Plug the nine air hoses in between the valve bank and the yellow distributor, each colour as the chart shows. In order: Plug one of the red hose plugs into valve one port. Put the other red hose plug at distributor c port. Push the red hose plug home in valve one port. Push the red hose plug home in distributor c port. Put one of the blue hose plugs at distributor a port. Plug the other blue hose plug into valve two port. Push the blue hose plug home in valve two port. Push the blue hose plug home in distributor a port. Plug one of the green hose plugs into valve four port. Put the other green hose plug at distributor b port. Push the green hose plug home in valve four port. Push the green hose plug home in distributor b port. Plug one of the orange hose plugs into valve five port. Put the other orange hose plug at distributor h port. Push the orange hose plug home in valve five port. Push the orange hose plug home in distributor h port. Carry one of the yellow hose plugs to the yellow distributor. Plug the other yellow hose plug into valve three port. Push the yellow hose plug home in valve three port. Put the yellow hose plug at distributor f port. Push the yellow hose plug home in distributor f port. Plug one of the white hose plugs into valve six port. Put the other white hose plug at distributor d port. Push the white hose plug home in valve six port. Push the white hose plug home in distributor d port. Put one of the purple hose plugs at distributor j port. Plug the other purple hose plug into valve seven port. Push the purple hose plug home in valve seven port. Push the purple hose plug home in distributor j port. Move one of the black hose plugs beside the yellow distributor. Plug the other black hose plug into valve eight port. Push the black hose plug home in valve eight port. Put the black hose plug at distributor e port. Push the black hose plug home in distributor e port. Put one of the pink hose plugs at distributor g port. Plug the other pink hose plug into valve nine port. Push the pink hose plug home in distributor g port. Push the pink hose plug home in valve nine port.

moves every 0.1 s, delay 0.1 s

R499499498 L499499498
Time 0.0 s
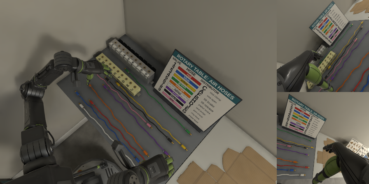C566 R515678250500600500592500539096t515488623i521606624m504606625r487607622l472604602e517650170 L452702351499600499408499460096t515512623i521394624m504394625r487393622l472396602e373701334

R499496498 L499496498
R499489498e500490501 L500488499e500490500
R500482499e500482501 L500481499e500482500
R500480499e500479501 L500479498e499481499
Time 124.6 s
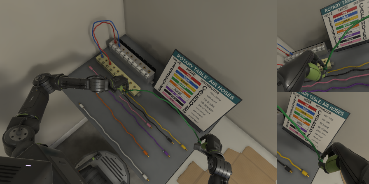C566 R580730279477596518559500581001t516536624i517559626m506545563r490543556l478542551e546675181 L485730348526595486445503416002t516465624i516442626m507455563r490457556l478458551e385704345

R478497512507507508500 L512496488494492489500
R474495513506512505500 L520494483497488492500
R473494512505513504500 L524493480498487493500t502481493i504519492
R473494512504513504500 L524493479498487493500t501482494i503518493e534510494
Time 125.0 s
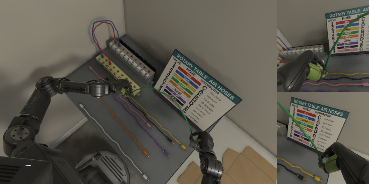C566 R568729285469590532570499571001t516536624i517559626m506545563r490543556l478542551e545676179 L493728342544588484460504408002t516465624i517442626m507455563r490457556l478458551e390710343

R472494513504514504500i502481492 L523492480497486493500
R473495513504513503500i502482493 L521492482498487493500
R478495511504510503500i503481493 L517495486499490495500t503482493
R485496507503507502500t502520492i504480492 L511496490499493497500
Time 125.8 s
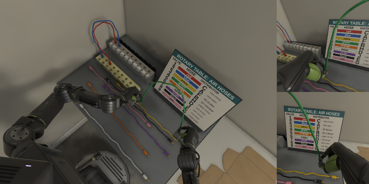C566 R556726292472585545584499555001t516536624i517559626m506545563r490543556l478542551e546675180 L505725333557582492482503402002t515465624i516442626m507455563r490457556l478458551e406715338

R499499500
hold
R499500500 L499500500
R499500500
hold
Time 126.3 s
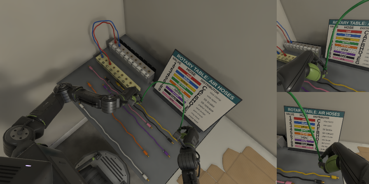C566 R556726292472585545584499555001t516536624i517559626m506545563r490543556l478542551e546675181 L505725333557582492482503402002t515465624i516442626m507455563r490457556l478458551e406715338

hold
B501500502
B503500510
B508501523
B513502537
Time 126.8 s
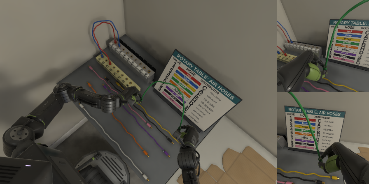C566 R555726295471585544583499556001t516536624i517559626m506545563r490543556l478542551e548676186 L503725335557582494484504401002t515465624i516442626m507455563r490457556l478458551e403715339

B517503550
B520504560
B523505566
B524505570
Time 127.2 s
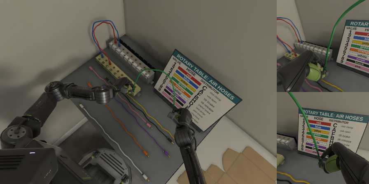C566 R547727323464585539572499569001t516536624i517559626m506545563r490543556l478542551e558676217 L489725355557582503500503400002t515465624i516442626m507455563r490457556l478458551e388715342

B524505571
B523504569
B522504563
R499498498500501500500 B519504555
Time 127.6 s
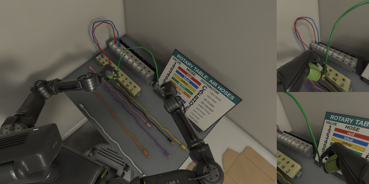C566 R528727357457585530556499583001t516536624i517559626m506545563r490543556l478542551e562675254 L465725375555582515521503402002t515465624i516442626m507455563r490457556l478458551e370715341

B515503544
Lt501483494 B510502531
R499498498 B505501516
hold
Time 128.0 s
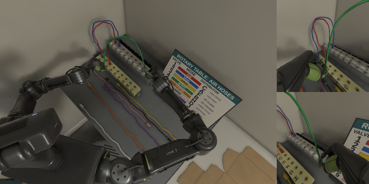C566 R514727374454585525546499589001t516536624i517559626m506545563r490543556l478542551e561675272 L450725385553582521533503406002t515465624i516442626m507455563r490457556l478458551e361715339

hold
hold
hold
hold
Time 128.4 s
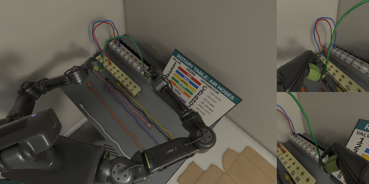C566 R514726374454585525546499589001t516536624i517559626m506545563r490543556l478542551e561676272 L450725384553582522533504406002t515465624i516442626m507455563r490457556l478458551e361715339

hold
hold
hold
hold
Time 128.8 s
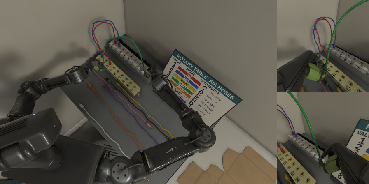C566 R514727374454585525546499589001t516536624i517559626m506545563r490543556l478542551e561676272 L450725384553582522533503406002t515465624i516442626m507455563r490457556l478458551e361715339

hold
hold
hold
hold
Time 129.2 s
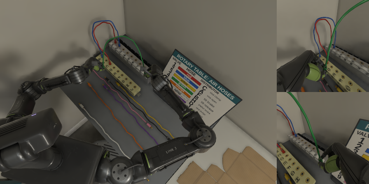C566 R514727374454585525546499589001t516536624i517559626m506545563r490543556l478542551e561676272 L450725384553582522533503406002t515465624i516442626m507455563r490457556l478458551e361715339

hold
R489500506501501500500 L499504506501499499500
R478501513501503500500 L499509513501498497500
R469502520501504499500 L499514520501497496500
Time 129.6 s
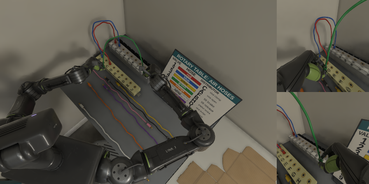C566 R510727377454585527548498588001t516536624i517559626m506545563r490543556l478542551e559676277 L450727387554581523534504406002t515465624i516442626m507455563r490457556l478458551e361716339

R464502525502505499500 L498516524502496495500
R464500528502507501500e477504538 L499517525503496494500t503481493i504520492
R469495529503509503500 L499517524502496494500t503477491i505524490
R482487529504510505500 L499517524502496495500t504473489i505527487
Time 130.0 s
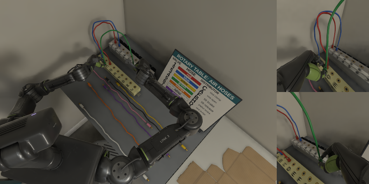C566 R495727390456583534557497582001t516536624i517559626m506545563r490543556l478542551e549679293 L450735399559576528540503409001t515465624i518442626m507455563r490457556l478458551e362720336

R495483529504511508500 L499516524503496495500t504470486i504531484
R500485532505511509500 L496511525502494496500t505467484i507533482e505503500
R499492535505510508500 L491505524500493497500t506464481i508536479e505498503
R496507536503506504500t502518493i503480492 L485494519499492499500t505467483i507534481e503494505
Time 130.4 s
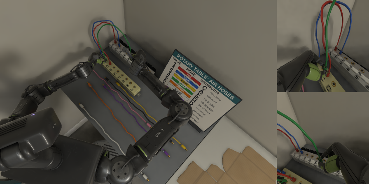C566 R494722403453576544568499573001t516536624i517559626m506545563r490543556l478542551e544680299 L448740409560572534547503412001t515464624i516442626m507455563r490457556l478458551e363722336

R493520534501502501500t502522491i503476490 L480484514498490501500t504470486i506531484
R493522526t503526489i503472487 L482483509497492502500t503478491i504524489m500500499r499499499l500499499
R495515517t504529486i502469484 L488487505498494501500t502484495i503518493
R498507508t506533484i505467482 L494492501499497501500
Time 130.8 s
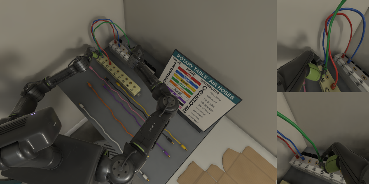C566 R491730418452574547570500571000t515536624i517559626m506545563r490543556l478542551e532686309 L440735416555574539558500419001t514464624i518442626m507455562r490456555l478458550e364718338

Rt505531484i505468483 Lt503483494
Rt504524490i504475489m500501499r500500499l500501499 L500498499
Rt503516494i503483493
Rt502516494
